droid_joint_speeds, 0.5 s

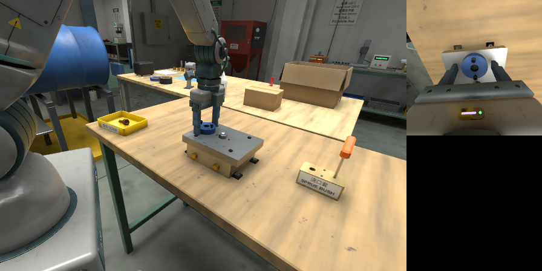R joints 0 27 22 112 -14 44 -82, 500 139 86, 0 0 -100, 93 37 0, 79. Torso joints 511. Base. Camera 215 -352 342, 43 78 -46, 88 -47 4

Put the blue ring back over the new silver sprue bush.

[0.00, 0.00, 0.00, 0.00, 0.00, 0.00, 0.00, 0.55, 0.000, 0.000, 0.000, 0.000]
